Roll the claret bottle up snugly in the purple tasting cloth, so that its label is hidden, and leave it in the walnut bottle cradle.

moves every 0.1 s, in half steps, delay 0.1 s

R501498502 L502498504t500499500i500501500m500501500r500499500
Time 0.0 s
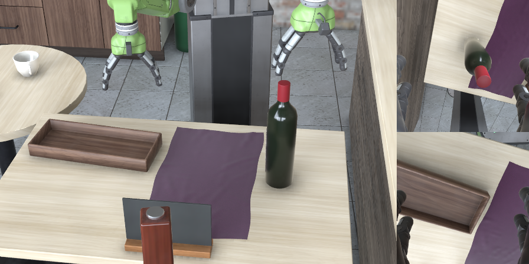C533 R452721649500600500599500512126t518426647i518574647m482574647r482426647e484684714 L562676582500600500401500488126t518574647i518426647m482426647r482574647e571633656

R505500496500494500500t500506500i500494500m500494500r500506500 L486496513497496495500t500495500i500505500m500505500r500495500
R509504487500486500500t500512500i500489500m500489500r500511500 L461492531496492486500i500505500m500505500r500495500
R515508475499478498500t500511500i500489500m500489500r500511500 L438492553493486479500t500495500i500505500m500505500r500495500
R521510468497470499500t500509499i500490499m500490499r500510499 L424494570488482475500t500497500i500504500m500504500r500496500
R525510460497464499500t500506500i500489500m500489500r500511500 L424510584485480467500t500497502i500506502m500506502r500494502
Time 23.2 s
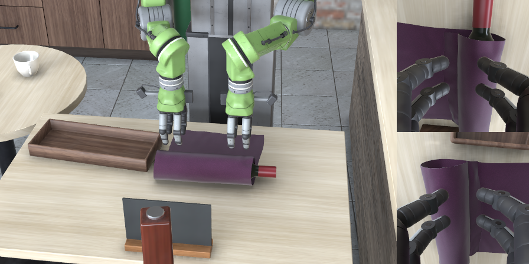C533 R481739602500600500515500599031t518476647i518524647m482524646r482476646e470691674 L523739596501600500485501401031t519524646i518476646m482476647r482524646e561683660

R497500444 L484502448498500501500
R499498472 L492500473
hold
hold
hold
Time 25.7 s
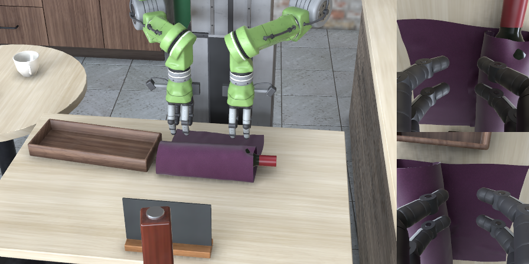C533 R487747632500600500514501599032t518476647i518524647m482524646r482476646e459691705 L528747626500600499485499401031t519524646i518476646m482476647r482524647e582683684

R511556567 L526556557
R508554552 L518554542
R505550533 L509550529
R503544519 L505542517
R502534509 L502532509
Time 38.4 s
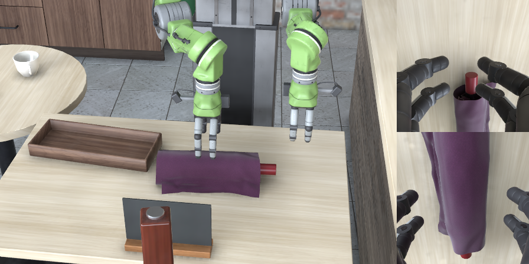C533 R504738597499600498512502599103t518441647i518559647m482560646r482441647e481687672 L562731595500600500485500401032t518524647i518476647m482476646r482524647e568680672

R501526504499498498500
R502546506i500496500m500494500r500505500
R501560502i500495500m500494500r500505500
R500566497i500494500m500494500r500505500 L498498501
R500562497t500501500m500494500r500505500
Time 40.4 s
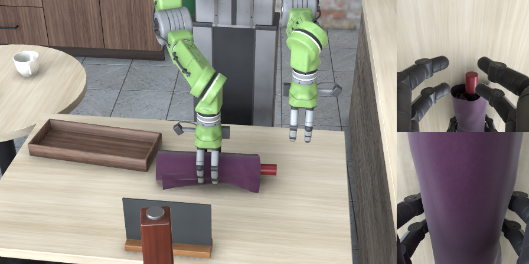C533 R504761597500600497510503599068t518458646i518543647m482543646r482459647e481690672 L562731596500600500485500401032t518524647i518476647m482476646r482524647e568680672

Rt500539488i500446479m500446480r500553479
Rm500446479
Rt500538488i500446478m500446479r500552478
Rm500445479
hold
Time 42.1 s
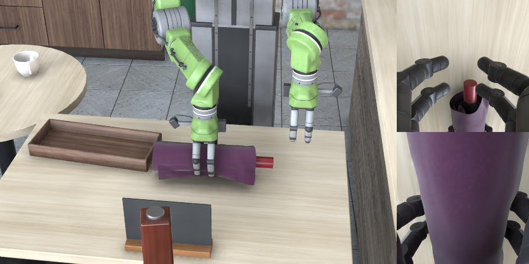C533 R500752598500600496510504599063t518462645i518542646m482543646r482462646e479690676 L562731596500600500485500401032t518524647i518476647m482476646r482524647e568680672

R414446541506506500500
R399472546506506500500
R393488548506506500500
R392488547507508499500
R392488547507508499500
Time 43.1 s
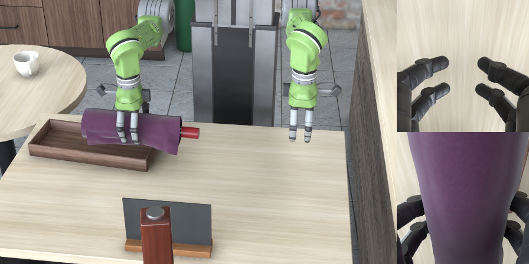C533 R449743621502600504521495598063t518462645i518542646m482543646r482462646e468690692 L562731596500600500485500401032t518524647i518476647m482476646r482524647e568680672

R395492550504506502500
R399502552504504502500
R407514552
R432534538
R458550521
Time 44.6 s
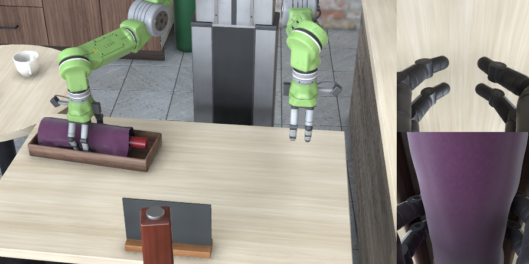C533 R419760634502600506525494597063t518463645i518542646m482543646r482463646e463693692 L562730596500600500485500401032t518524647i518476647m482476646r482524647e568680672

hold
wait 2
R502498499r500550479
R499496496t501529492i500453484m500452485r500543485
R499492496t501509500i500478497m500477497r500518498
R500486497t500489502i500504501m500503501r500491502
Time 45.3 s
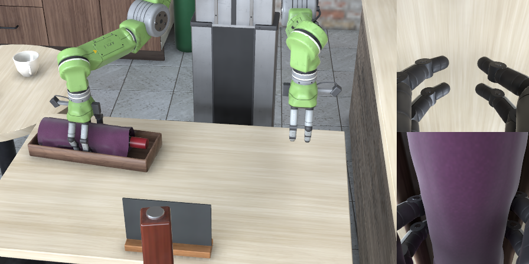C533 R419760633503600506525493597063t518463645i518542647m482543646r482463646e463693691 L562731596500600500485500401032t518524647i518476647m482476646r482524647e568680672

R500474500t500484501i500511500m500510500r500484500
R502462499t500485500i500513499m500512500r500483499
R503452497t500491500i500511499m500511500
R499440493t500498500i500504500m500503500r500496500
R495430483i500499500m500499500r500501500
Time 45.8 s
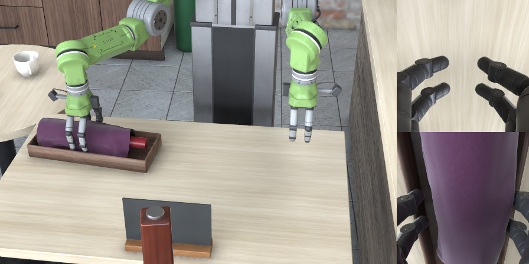C533 R419749632502600506525493597094t518445647i518555647m482555647r482445646e462690690 L562731596500600500485500401032t518524647i518476647m482476646r482524647e568680672

R493426474
R491422463t500501500
R490420455
R489426454
R490436461
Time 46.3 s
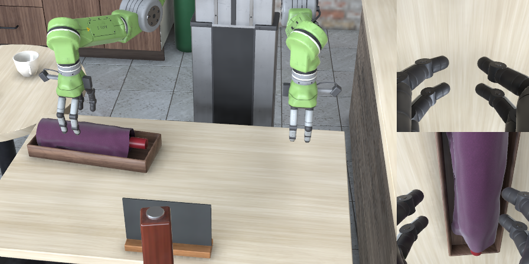C533 R416730622502600507525493596090t518447647i518553647m482553647r482447646e457682680 L562731596500600500485500401032t518524647i518476647m482476646r482524647e568680672

R492450470
R496464480
R498480491
hold
hold
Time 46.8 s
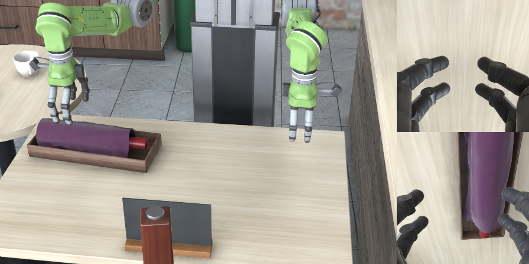C533 R415722617502600507525493596090t518447647i518553647m482553647r482447646e454677675 L562731596500600500485500401032t518524647i518476647m482476646r482524647e568680672

hold
R501500502
hold
hold
hold
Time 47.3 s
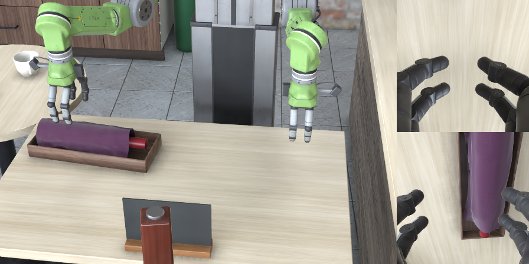C533 R415722616502600507525493596090t518447647i518553647m482553647r482447646e454677675 L562731596500600500485500401032t518524647i518476647m482476646r482524647e568680672

hold
hold
hold
hold
hold
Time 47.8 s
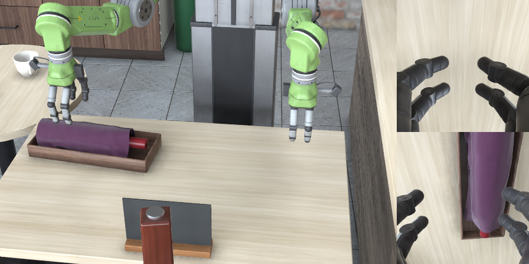C533 R415722616502600507525493596090t518447647i518553647m482553647r482447646e454677675 L562731596500600500485500401032t518524647i518476647m482476646r482524647e568680672

done
